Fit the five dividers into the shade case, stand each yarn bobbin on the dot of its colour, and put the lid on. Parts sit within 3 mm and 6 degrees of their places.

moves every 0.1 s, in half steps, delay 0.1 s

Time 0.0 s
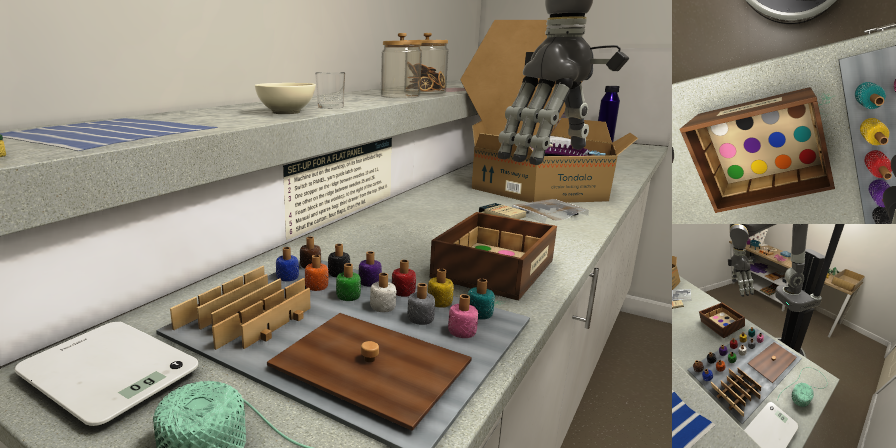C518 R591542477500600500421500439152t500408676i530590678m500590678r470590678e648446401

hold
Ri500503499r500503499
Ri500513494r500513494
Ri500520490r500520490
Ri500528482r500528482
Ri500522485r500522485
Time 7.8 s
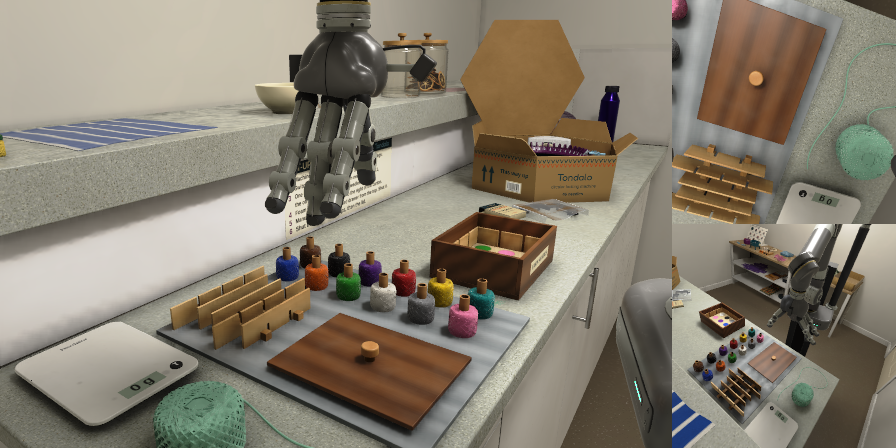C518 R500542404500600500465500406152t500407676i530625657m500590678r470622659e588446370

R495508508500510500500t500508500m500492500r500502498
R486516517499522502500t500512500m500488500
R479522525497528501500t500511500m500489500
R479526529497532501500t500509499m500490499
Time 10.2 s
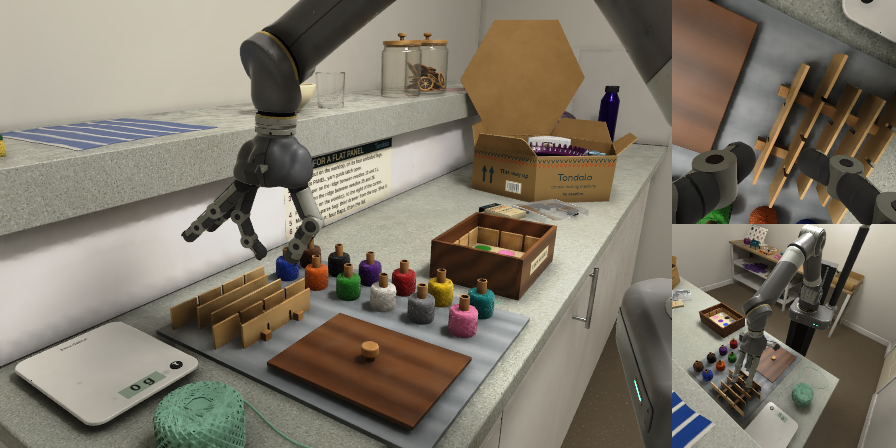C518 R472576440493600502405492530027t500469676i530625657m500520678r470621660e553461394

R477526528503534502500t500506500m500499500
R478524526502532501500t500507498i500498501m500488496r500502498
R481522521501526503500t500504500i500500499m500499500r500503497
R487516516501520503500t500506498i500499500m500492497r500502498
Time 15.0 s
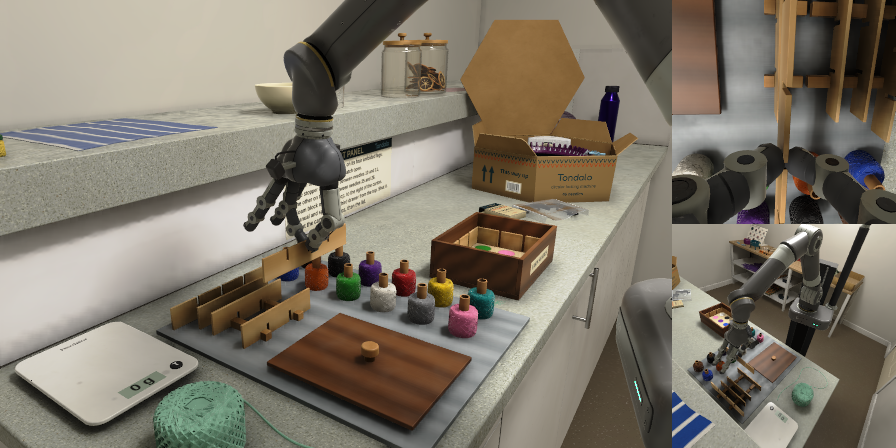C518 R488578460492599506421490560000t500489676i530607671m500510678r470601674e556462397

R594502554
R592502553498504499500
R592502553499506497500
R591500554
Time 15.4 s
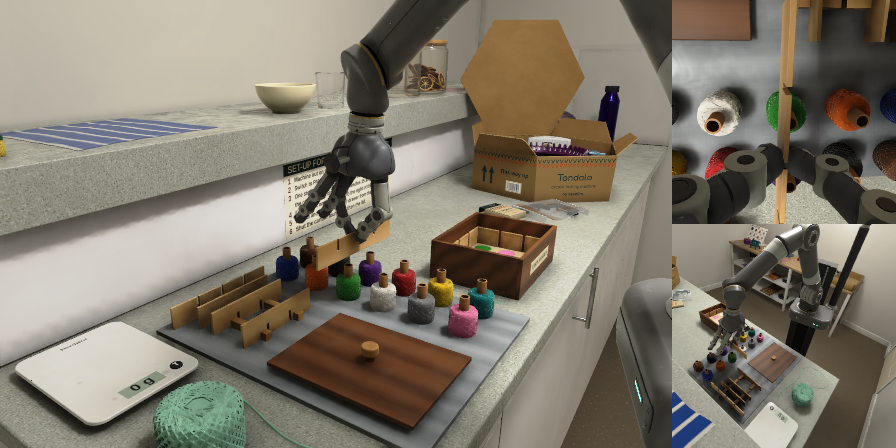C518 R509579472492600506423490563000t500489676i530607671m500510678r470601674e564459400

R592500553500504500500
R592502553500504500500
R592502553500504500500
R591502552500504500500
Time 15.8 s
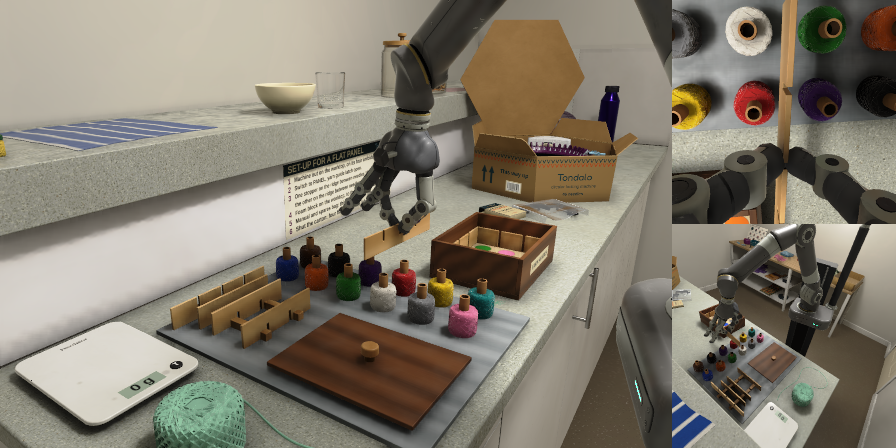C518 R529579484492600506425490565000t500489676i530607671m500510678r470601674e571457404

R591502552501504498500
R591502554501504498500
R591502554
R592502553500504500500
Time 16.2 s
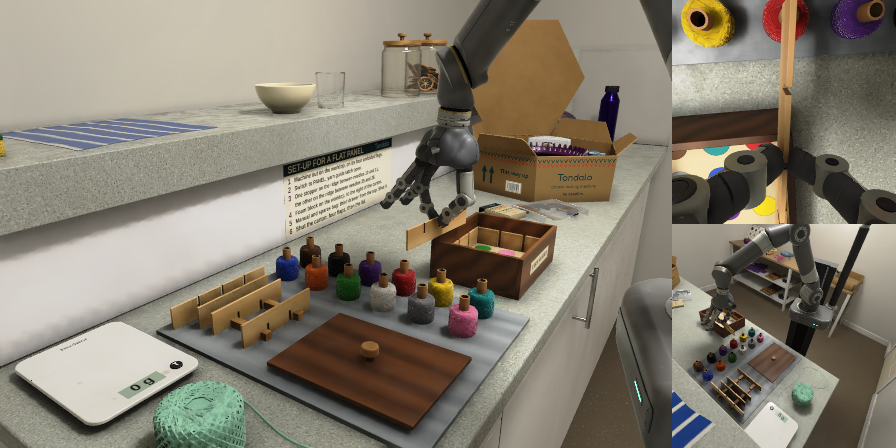C518 R550579495493600507426490567000t500489676i530607671m500510678r470601674e577458409

R591500552
R587500549501504498500
R572502540
R551500531
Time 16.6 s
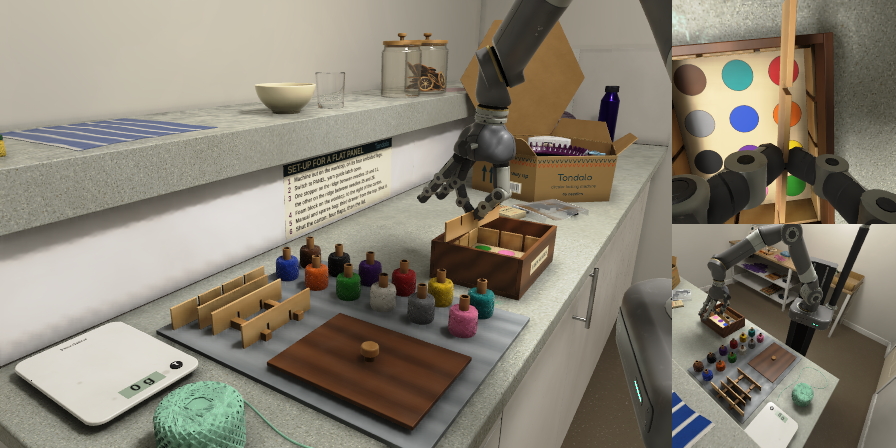C518 R570580506493600507428490569000t500489676i530607671m500510678r470601674e583461416

R525500516502502501500
R508500503
hold
hold
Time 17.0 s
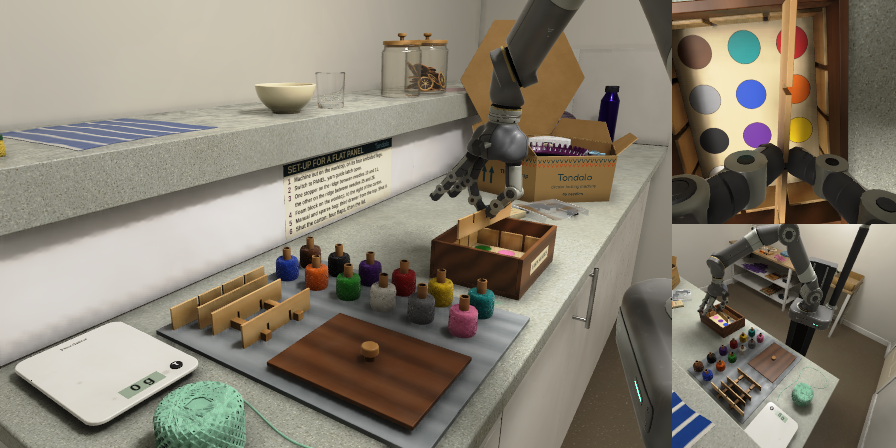C518 R575580509493599507429490570000t500489676i530607671m500510678r470601674e586462418

R499504502
R499510502502500501500
R499518502
R500522500502498501500
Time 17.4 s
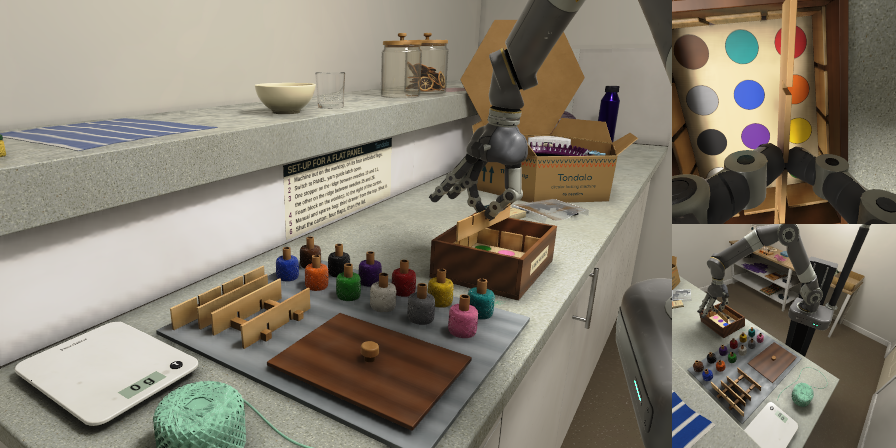C518 R575581509492599508429489570000t500489676i530607671m500510678r470601674e585462419

R500524500502490501500
R500524500500484500500
R502522501500482500500
R500518500500484500500
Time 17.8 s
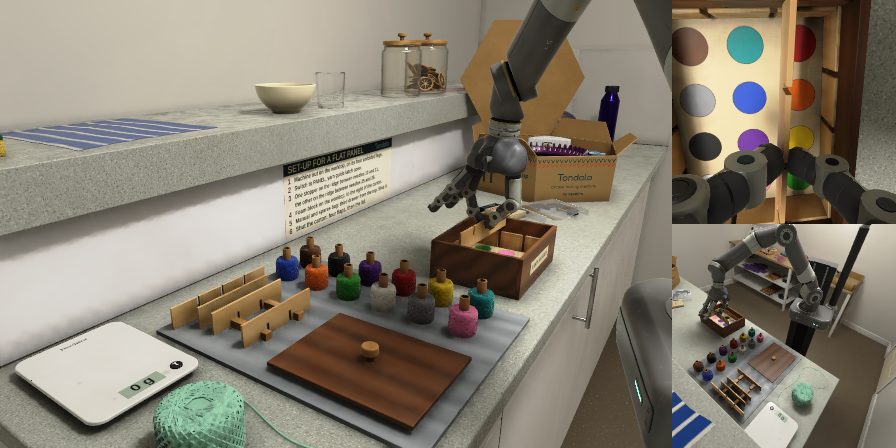C518 R575587509491599508423488563000t500489676i530607671m500510678r470601674e586464421

R500518500
R500520500
R500524500
R500528500
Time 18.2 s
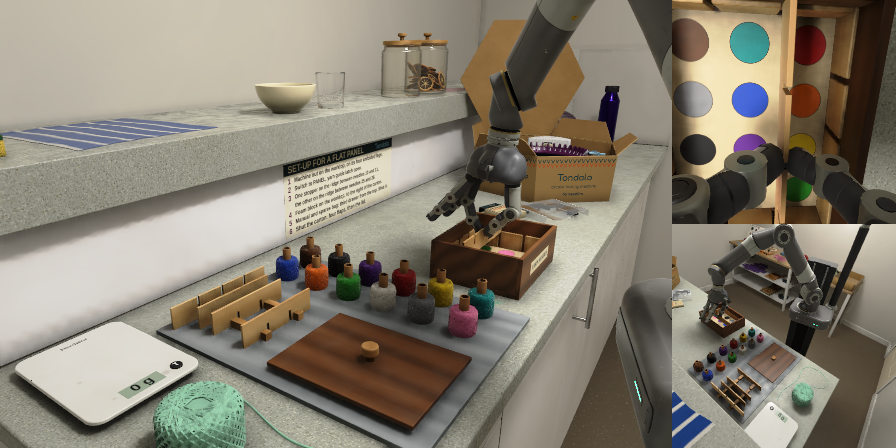C518 R575591510491599507420489559000t500489676i530607671m500510678r470601674e587466424

R500532500
R498532499
R498524499
R501518498502498501500
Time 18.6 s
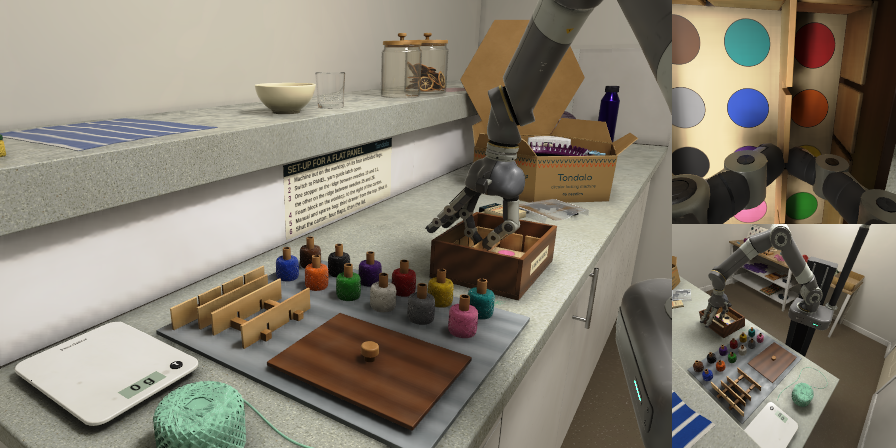C518 R575598510491599507420489559000t500489676i530607671m500510678r470601674e586468427

R501510498
hold
hold
Rt500507497m500488495r500505497
Rt500502499m500496498r500502499
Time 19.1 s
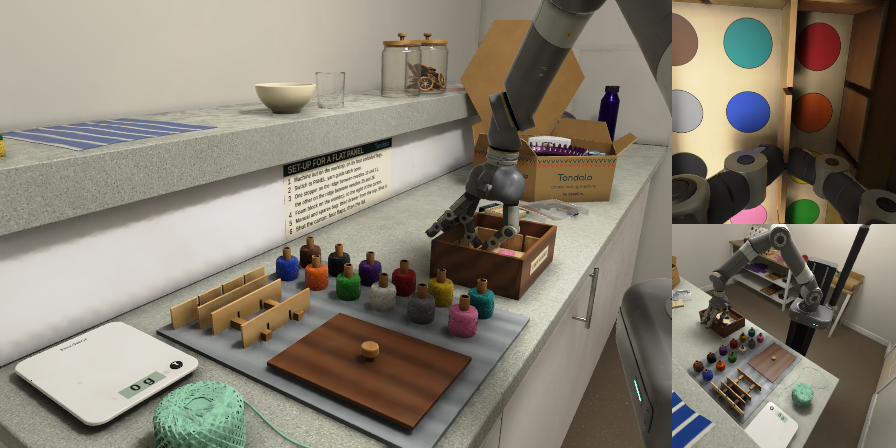C518 R575600509490599508420488558000t500489676i530607671m500510678r470601674e586469428

Rt500499500m500501500r500501500
R500500500t500498500m500502500r500499500
Rt500497500m500503500
Rt500496500m500503500r500498501
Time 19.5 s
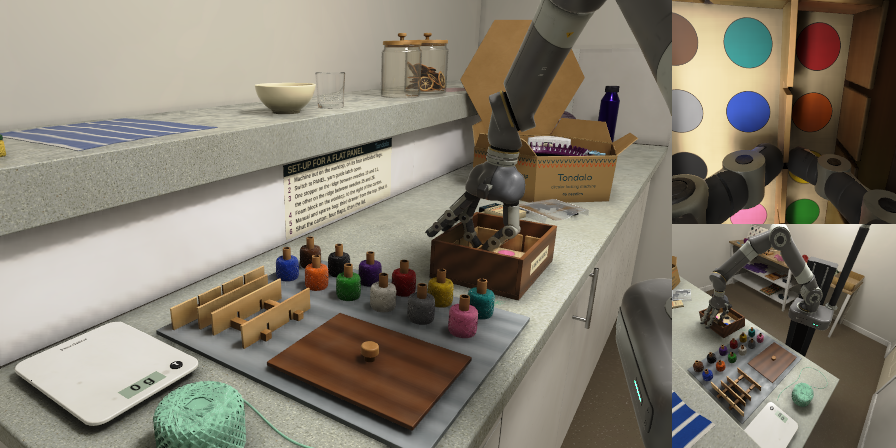C518 R575600509490599508420488558002t500487676i530607671m500512678r470602674e586469428

Rt500496500i500503498m500503500r500502500
Ri500508494r500511493
R500494500i500511492m500501500r500518488
R500470500i500508494r500513491
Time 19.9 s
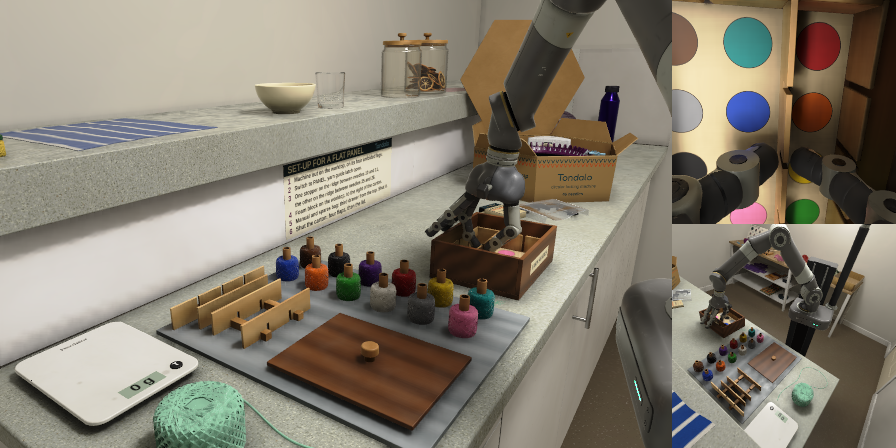C518 R575600509490599508420488558009t500483676i530610669m500515678r470605672e586469428

R500440500500502500500i500506495
R495416497498504499500i500505496r500510491
R485408493498508499500i500505496r500506495
R469434489500520500500r500507494
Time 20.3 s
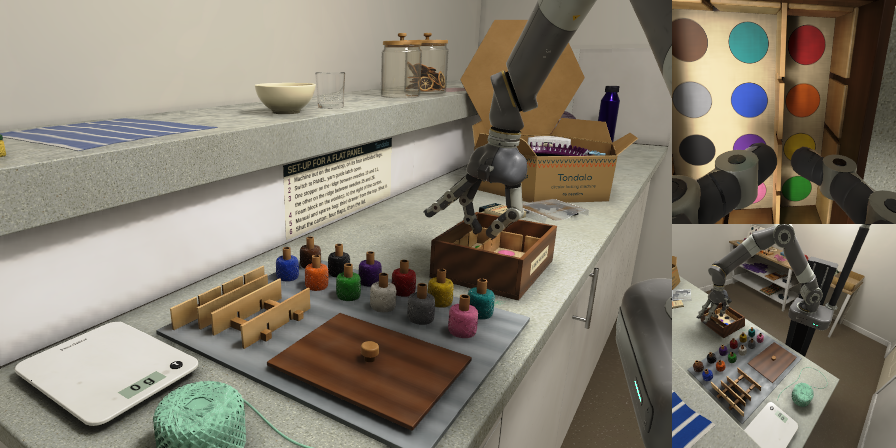C518 R575588509491599508421488560010t500483676i530616665m500515678r470617663e587464422

R454470482500532500500i500505496
R446494480498538499500i500505495r500502498
R444502480498538499500i500504496
R446502480500536500500i500504496
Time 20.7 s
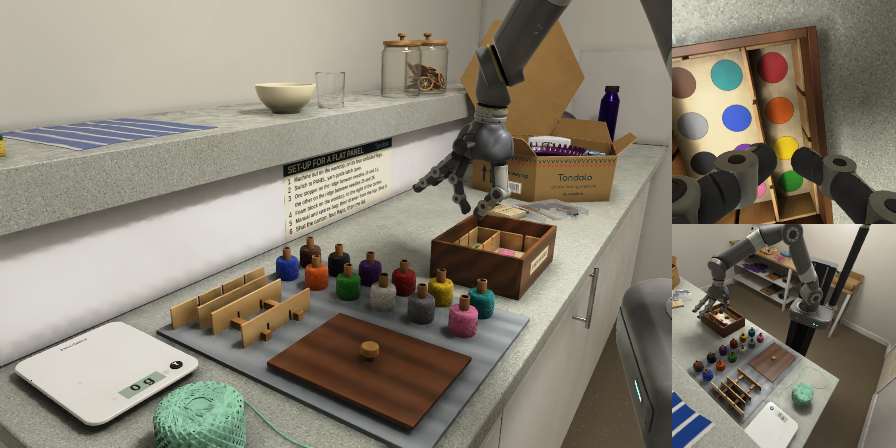C518 R566579506493599509436488576010t500483676i530621660m500515678r470624658e582460415

R446502480500536500500
R446502480499536502500
R446502480500536500500
R446502480500536500500
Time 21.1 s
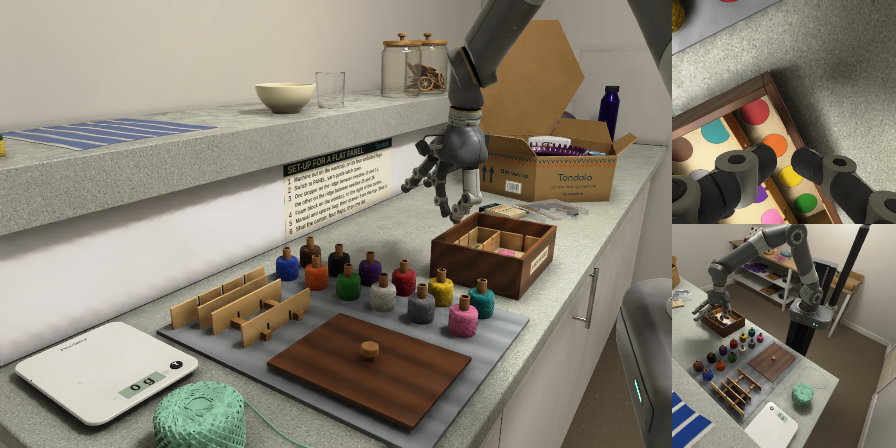C518 R553580502495599511460488591010t500483676i530621660m500515678r470624657e575460411

R445502478500536500500
R446504480500536500500
R448504481500536500500
R446502480500538500500
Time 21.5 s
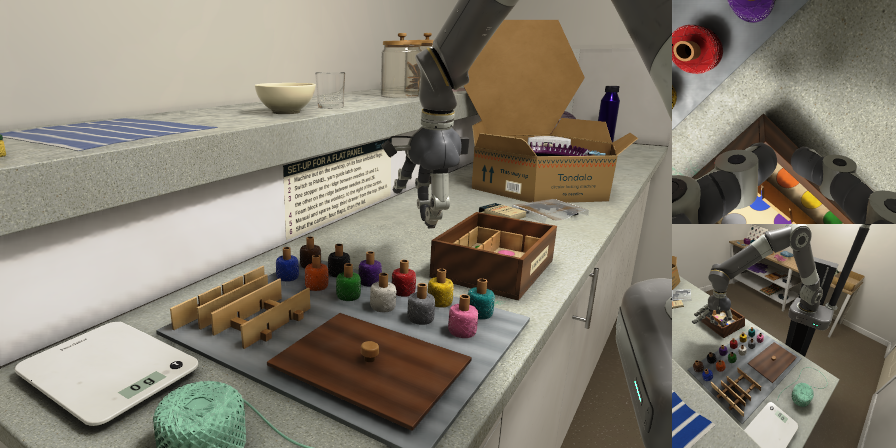C518 R542580497499599512487488598010t500483676i530621660m500515678r470624657e567461408

R445500481500538500500
R445502481500536500500
R446504480500536500500
R448502481500536500500
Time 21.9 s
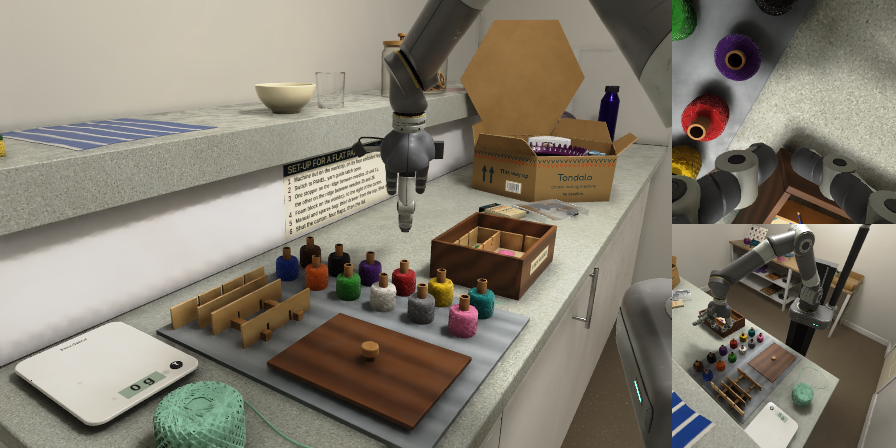C518 R529581493502599511516488598010t500483676i530621660m500515678r470624657e558463405

R446502480499536502500
R446502480499536502500
R448504481500536500500
R447504482500536500500
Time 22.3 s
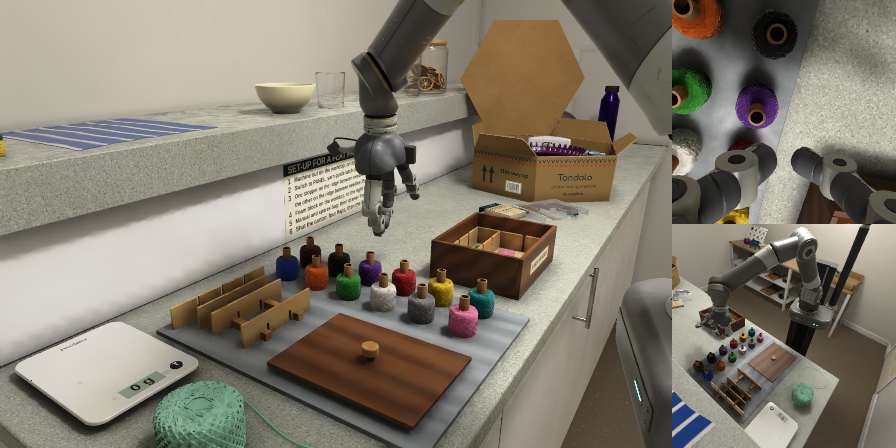C518 R517581489505599510543489589010t500483676i530621660m500515678r470625657e550467402

R445502481500536500500
R448502481500536500500
R446502480500536500500
R446502480500536500500
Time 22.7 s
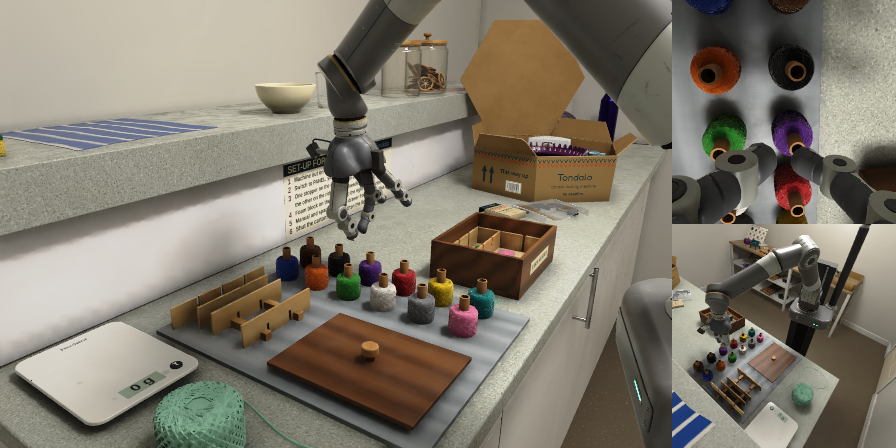C518 R506582485508599508567489573010t500483676i530621660m500515678r470625657e542472399

R448504481499536502500
R447504482499536502500
R447502482500536500500
R447502482500536500500
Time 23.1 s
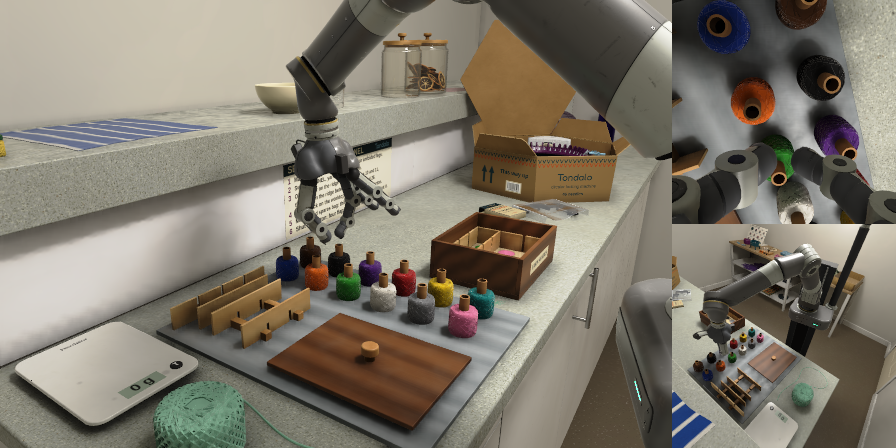C518 R494582480509599505585489551010t500483676i530621660m500515678r470625657e534478397

R446502480500536500500
R448502481500536500500
R448504481500536500500
R448504481499536502500
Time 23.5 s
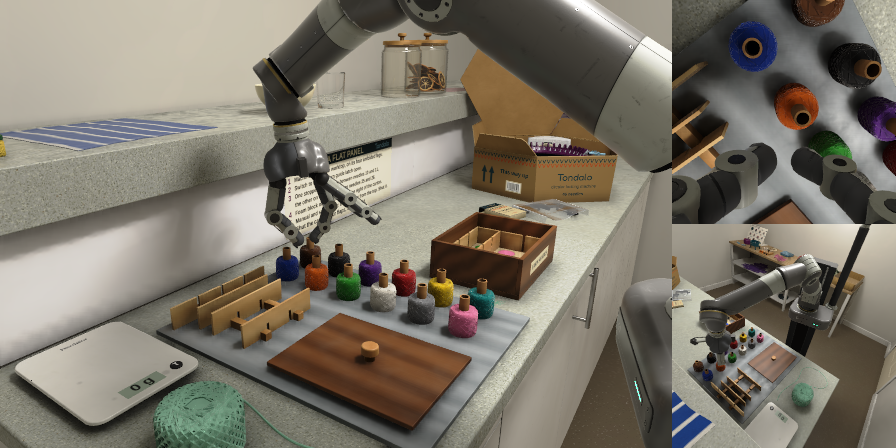C518 R482583476511599503596489525010t500483676i530621660m500515678r470625657e527485396

R449502483501536503500
R447502482502536501500
R446504480500536500500
R448504481499536502500
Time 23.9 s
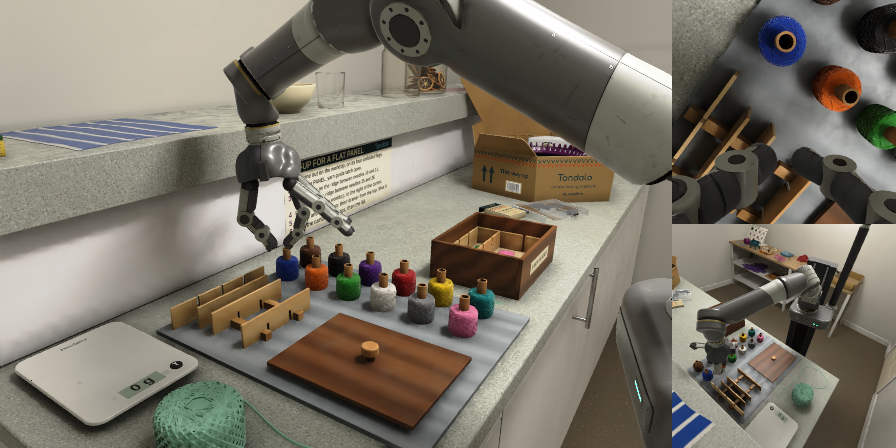C518 R470583472511599500599489496010t500483676i530621660m500515678r470625657e521493396

R450502482499536502500
R448502481500536500500
R447502482500536500500
R449504483501534503500
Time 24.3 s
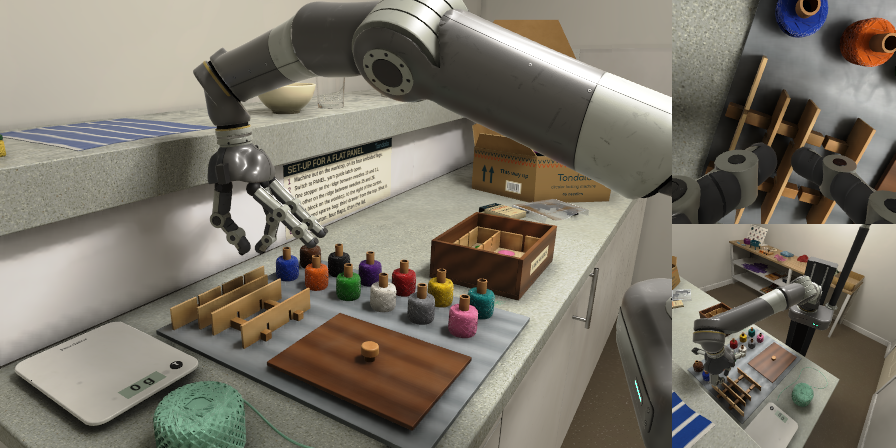C518 R458584468510599497594489468010t500483676i530621660m500515678r470625657e517503398

R453502484501532503500
R462500485499528502500
R472502489500520500500
R484502495500510500500
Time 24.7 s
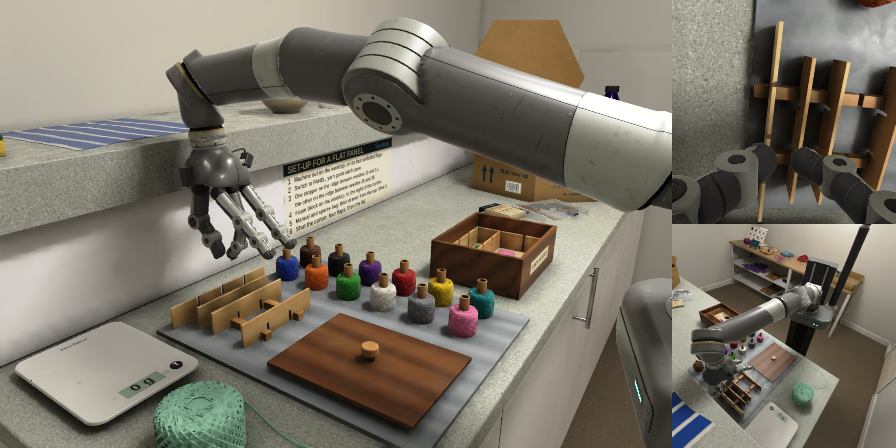C518 R447584464509599494583490445010t500483676i530621660m500515678r470625657e515512402

hold
hold
hold
hold
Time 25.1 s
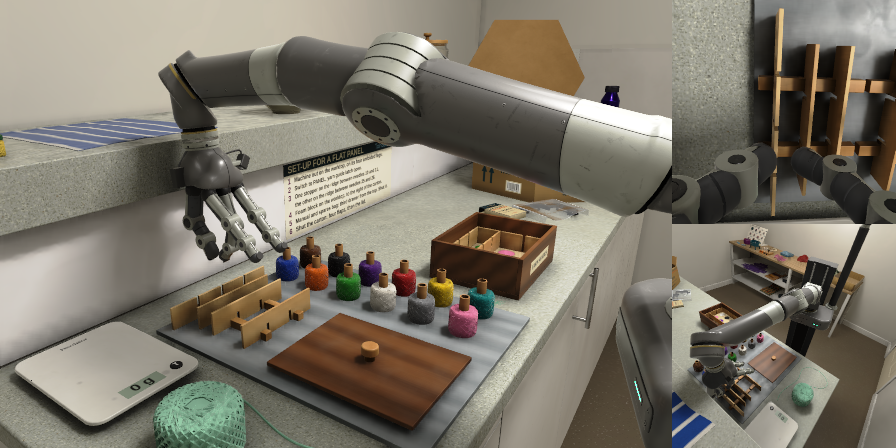C518 R445585463509599494580490441010t500483676i530621660m500515678r470625657e514514403

R499500502
hold
hold
hold
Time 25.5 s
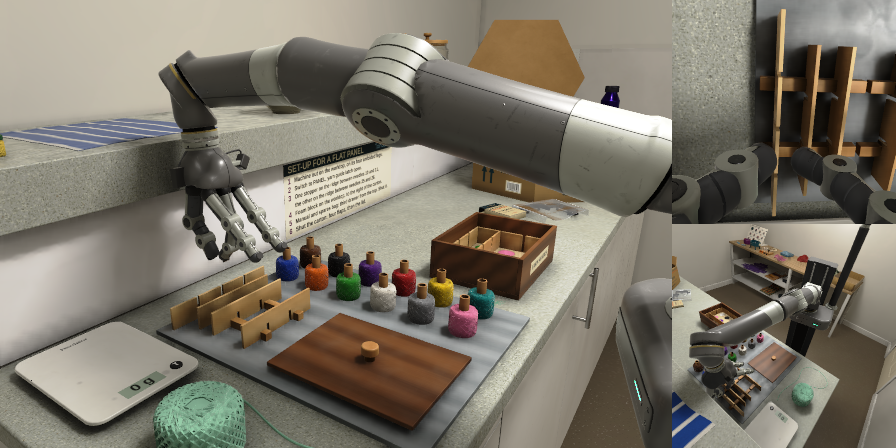C518 R445585464508599494581490442010t500483676i530621660m500515678r470625657e515515403

R500520500
R500544500
R500560500
R501560498
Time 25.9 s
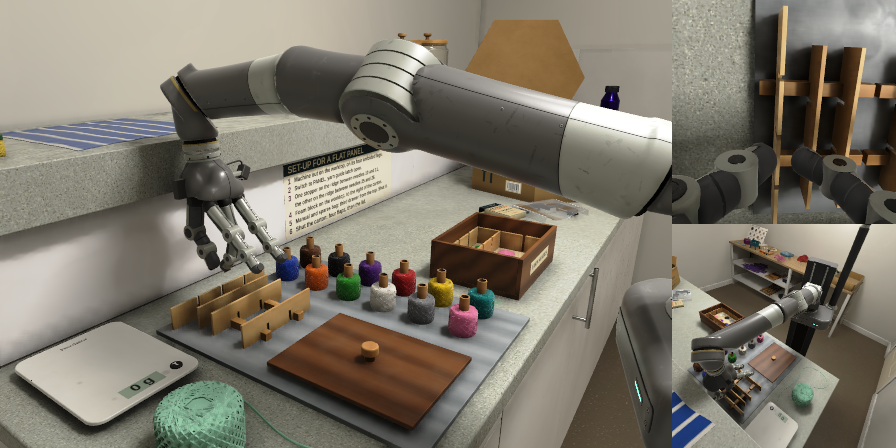C518 R445591464508599494581490442010t500483676i530621660m500515678r470625657e514516403

R501548498
R500532500
R500516500
R500504500
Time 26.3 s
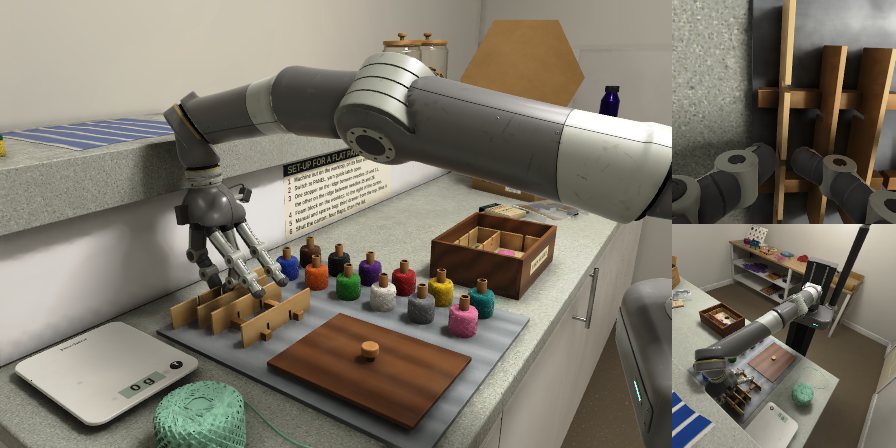C518 R445601463509599494581490442010t500483676i530621660m500515678r470625657e513520402

hold
Rt500504500i500504497m500496500
Rt500505500m500495500
Rt500505500m500495500
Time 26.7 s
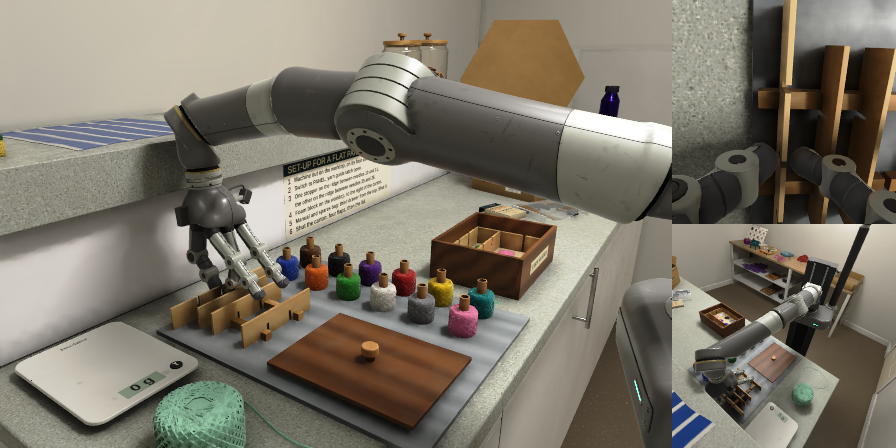C518 R445601463508599494581490442007t500484676i530623659m500514678r470625657e512520402

Rt500505500m500495500
R500496500t500501500m500499500
R500474500t500504498i500498501m500493497r500498502
R500450500t500507496i500494505m500488494r500493506
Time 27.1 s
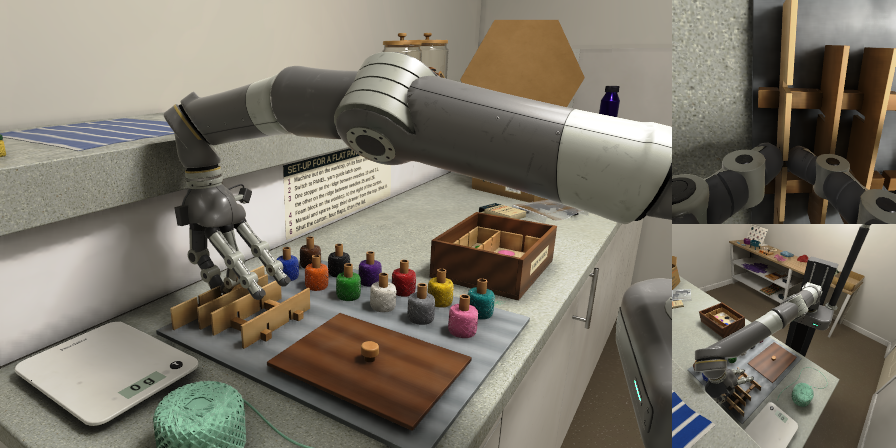C518 R445600463508599494581490442001t500487676i530624657m500511679r470625657e513520402

R504422500t500509496i500493506m500485493
R509410501i500492506r500492506
R517422504t500509496i500492506r500492506
R522448507i500492506r500492506
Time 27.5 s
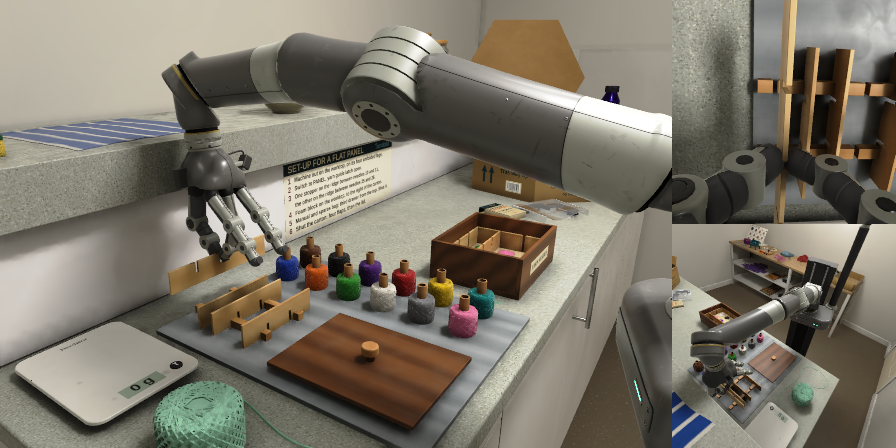C518 R447583464508600494581490442000t500488676i530616664m500510678r470616664e515513402

R516474505i500492505r500492505
Ri500492505r500492505
Ri500492505r500492505
Ri500492505r500492505
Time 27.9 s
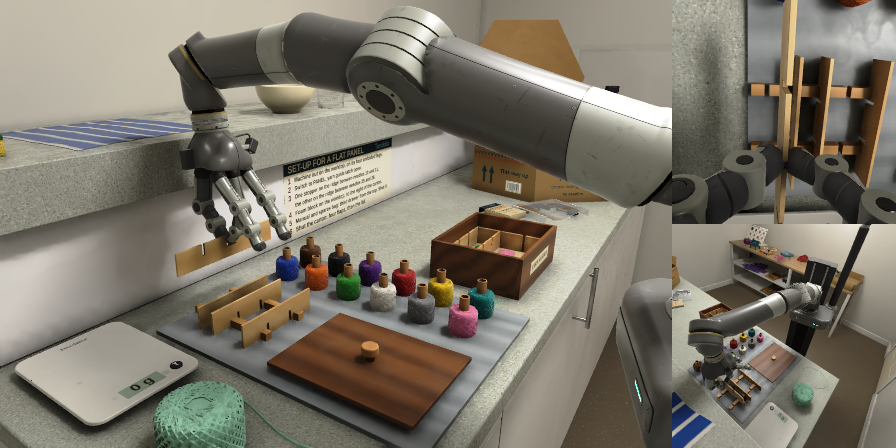C518 R449578465508599494581490442000t500488675i530607670m500510678r470607670e516508401

Ri500492505r500492504
hold
R515500503
R541500510i500499500r500496502
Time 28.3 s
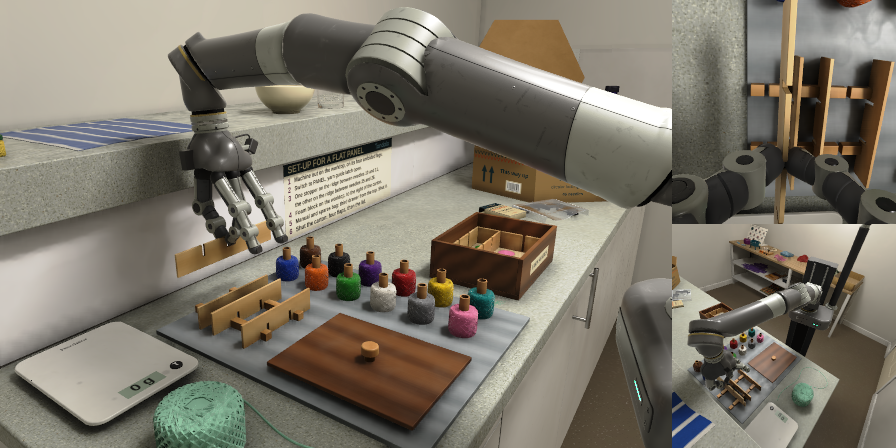C518 R450578465508599494581490442000t500488675i530598675m500510678r470598675e516508402

R568498520500498500500
R588498526
R597500527500498500500i500498500r500499500
R600500529500496500500
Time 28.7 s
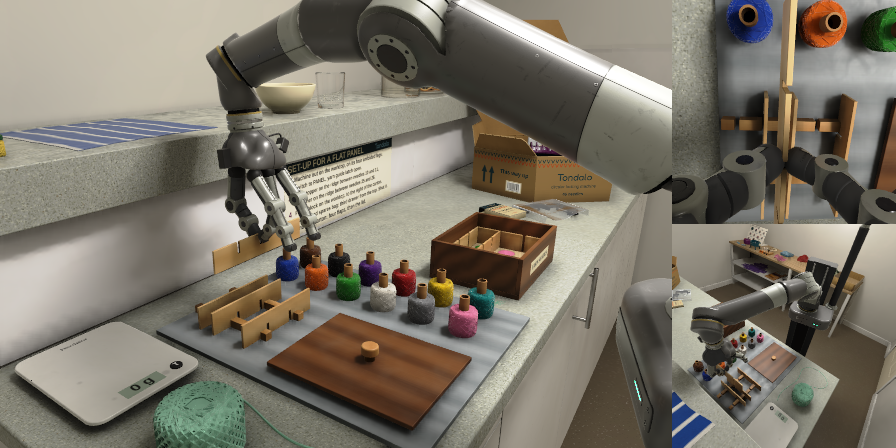C518 R466578469508600494581490443000t500488675i530598675m500510678r470595677e519497396

R600500529
R600502529501498498500
R600502529501496498500
R600500529
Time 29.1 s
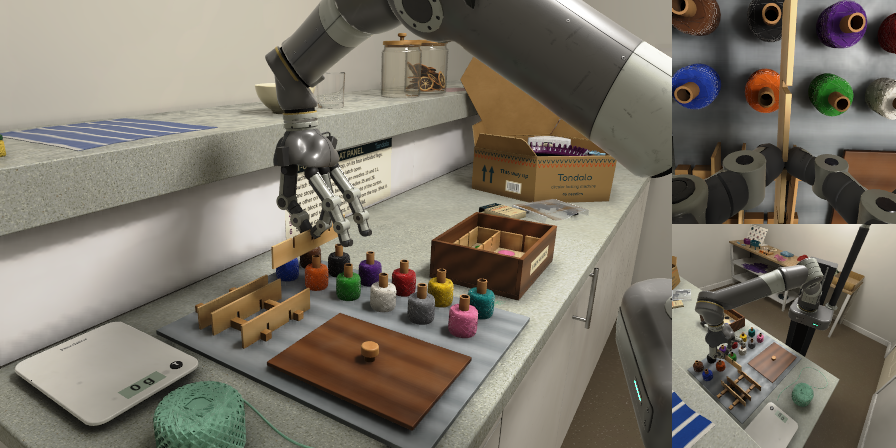C518 R488579475508600495583491445000t500488675i530595676m500510678r470595676e526486394

R600500529499498497500
R599500528499498497500
R599500528500498500500
R600500529500496500500
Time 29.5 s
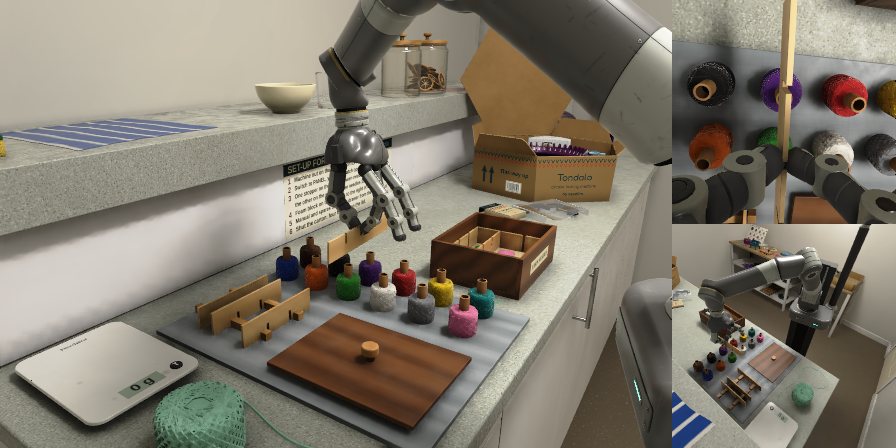C518 R511579482508600495584490446000t500488675i530595676m500510678r470595676e532479396

R599500531
R597502530499498497500
R599502528499498497500
R600500529501496498500
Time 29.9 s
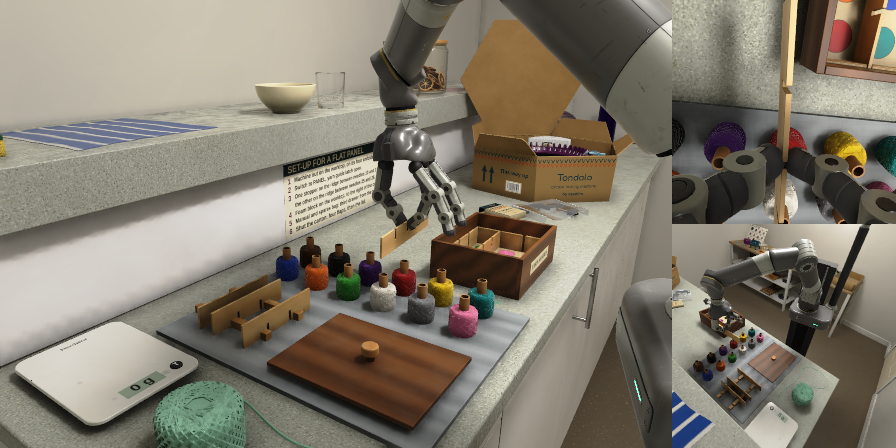C518 R533579488508599494585490449000t500488675i530595676m500510678r470595676e539474400

R600500529
R599500528500498500500
R599500528500498500500
R600502529500498500500
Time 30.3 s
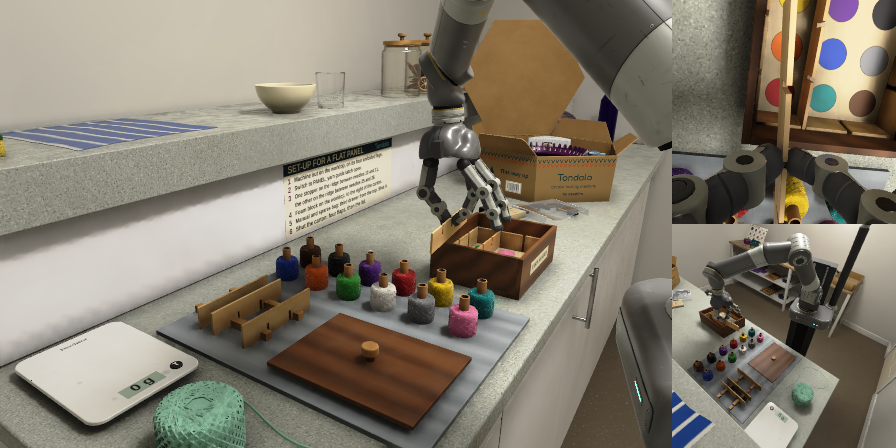C518 R556579494508600495586490450000t500488675i530595676m500510678r470595676e547472406

R599500528501496498500
R596500529
R585500524500498500500
R568500520500498500500
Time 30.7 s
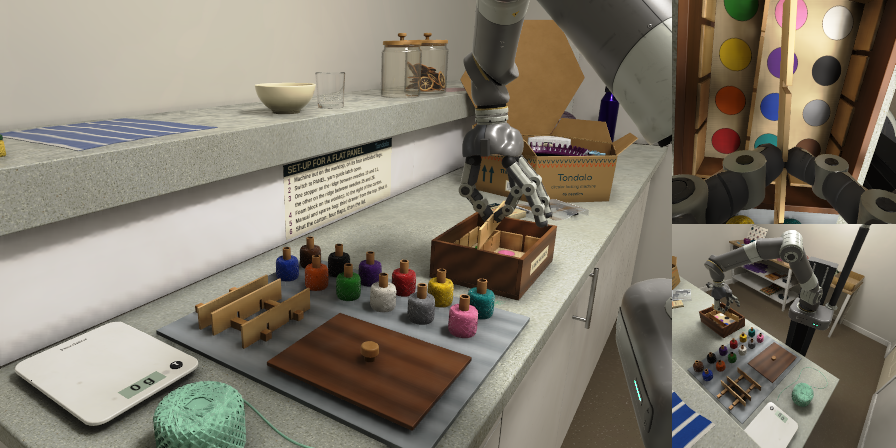C518 R578580500509599495587490452000t500488675i530595676m500510678r470595676e554471414

R542500513
R517500504
hold
hold
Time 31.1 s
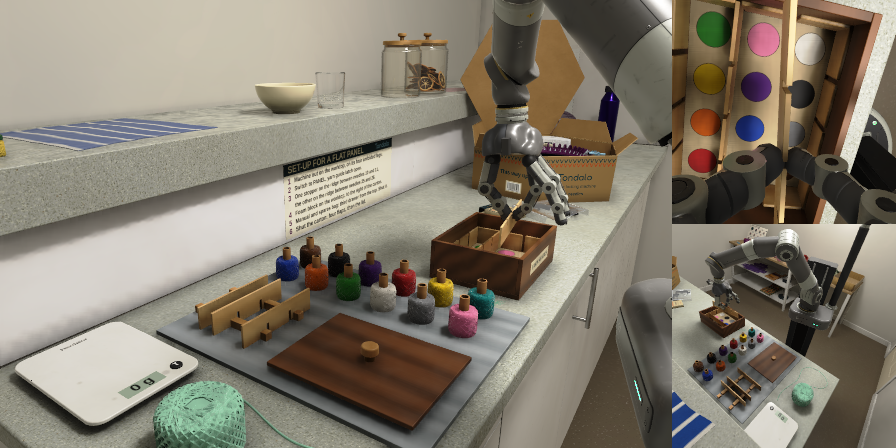C518 R586580502509600495588490453000t500488675i530595676m500510678r470595676e558472418

hold
hold
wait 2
R500506500499500497500
R499512502
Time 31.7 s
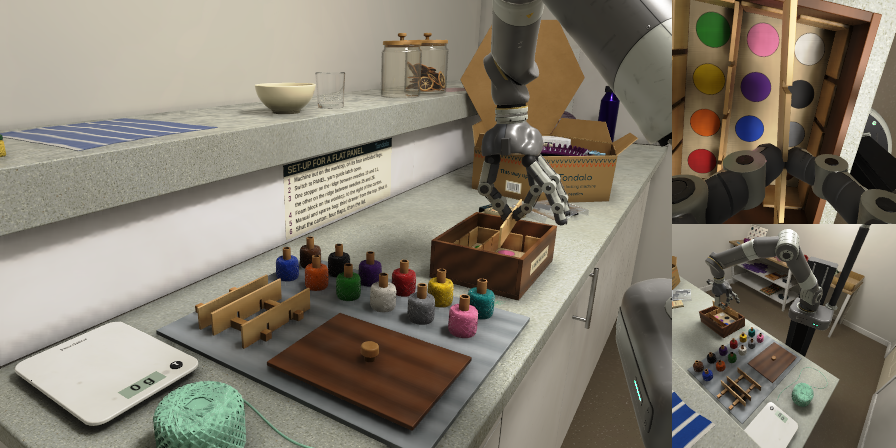C518 R586580502509599495588490453000t500488675i530595676m500510678r470595676e558472418

R499516502499500497500
R500520500
R501524498500508500500
R500524500500516500500
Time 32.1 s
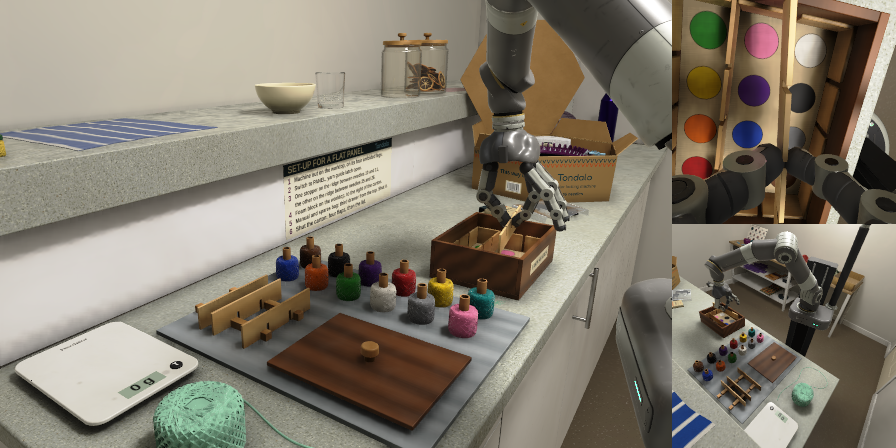C518 R586584502511599494587488452000t500488675i530595676m500510678r470595676e556474419

R500522500500518500500
R500520500500516500500
R500518500
R500518500500502500500
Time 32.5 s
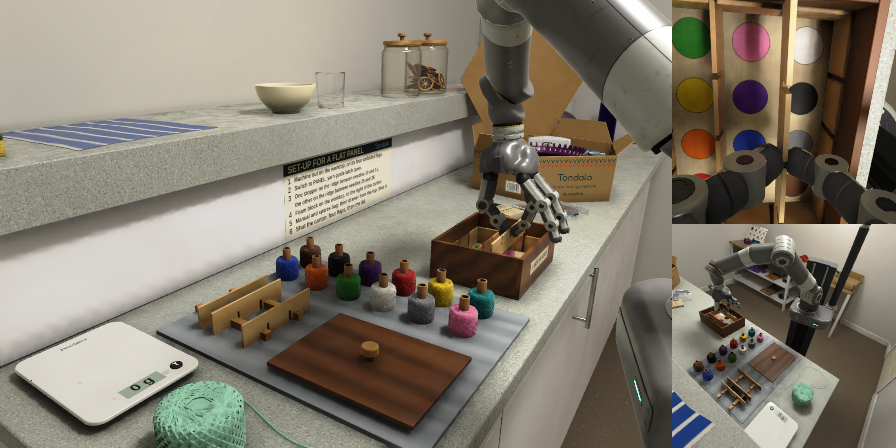C518 R586589502510599493581488442000t500488675i530595676m500510678r470595676e554477421

R500524500
R500530500
R498532499
R500530500
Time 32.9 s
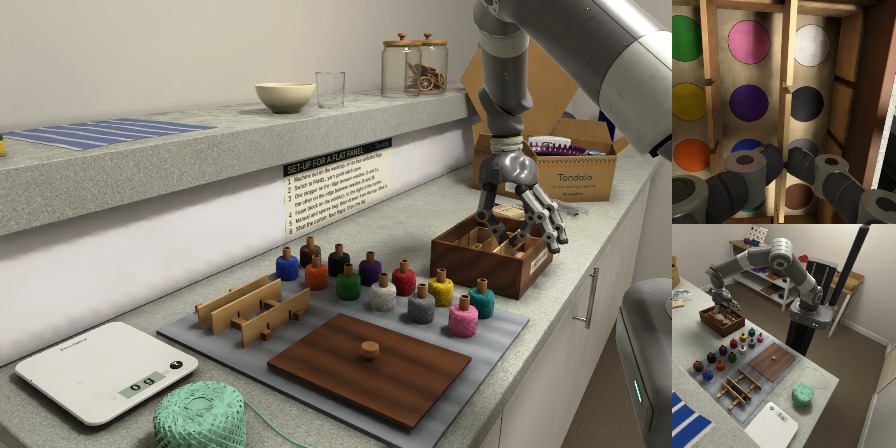C518 R586595502510599493580488442000t500488675i530595676m500510678r470595676e553480424

R500524500
R501518498
R500510500
hold
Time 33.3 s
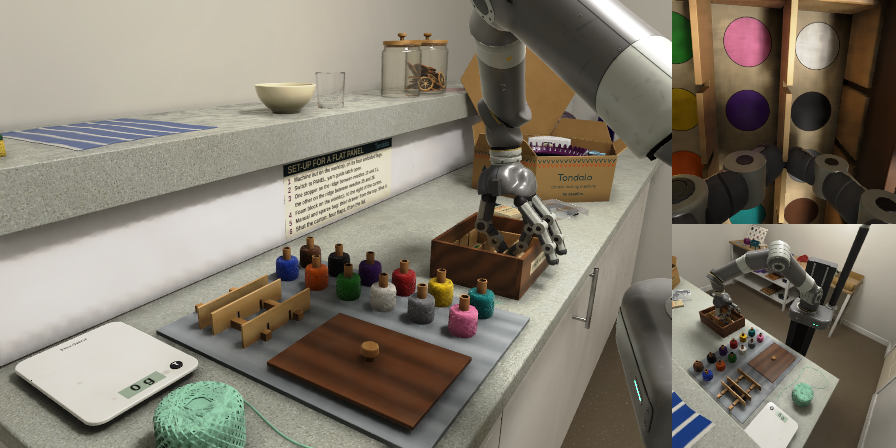C518 R586600502510599493580488442000t500488675i530595676m500510678r470595676e553482426

hold
Rt500507498i500499501m500489496
Rt500502499i500499500m500496499
Rt500499500i500500499m500501500
Rt500498500i500501500m500502500
Rt500497500i500501500m500503500
Rt500497500m500503500
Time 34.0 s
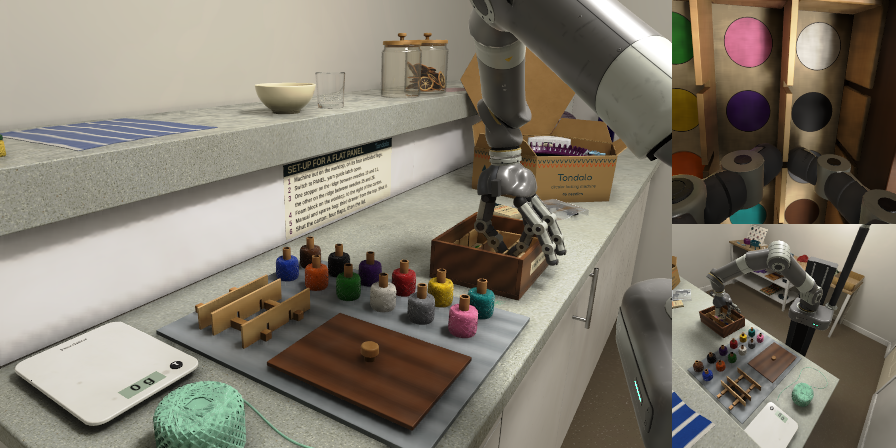C518 R586600503510599493580488442002t500486676i530596675m500512678r470595676e552482426

hold
Rt500498500i500513493r500514493
R500496500i500520489m500501500r500517491
R500470500t500499500i500520488m500501500r500517490
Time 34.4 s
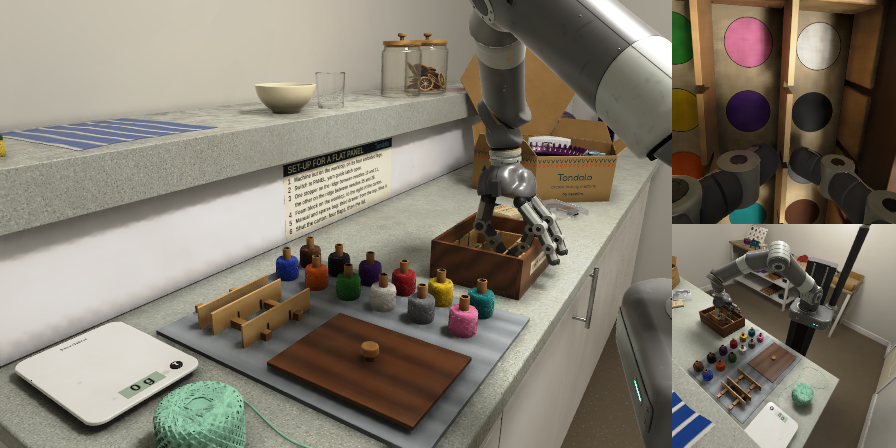C518 R586600503510599493580488442007t500484676i530601673m500514678r470601673e552482426

R498440499t500499500i500516488r500516489
R494416494i500511492r500514490
R485408490i500508494r500510492
R454436475r500505495
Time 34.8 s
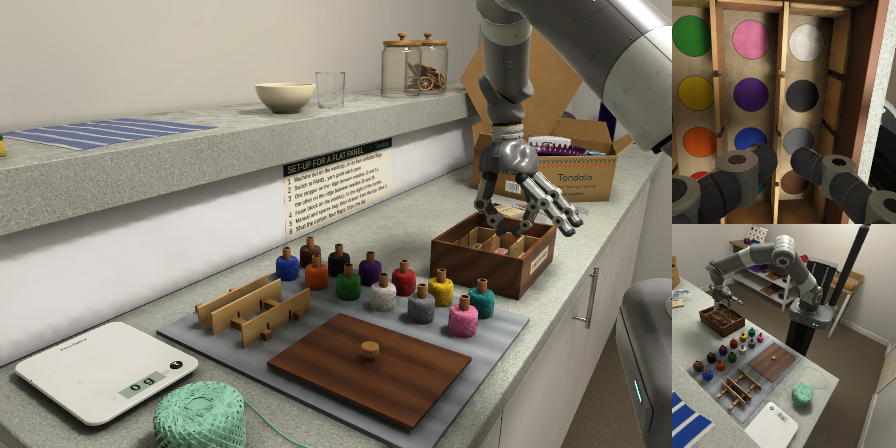C518 R585586502510599494581488442009t500483676i530622659m500515678r470621660e554477421

R422474459e483474449
R406496451500500500500r500502498
R405504448
R407504449
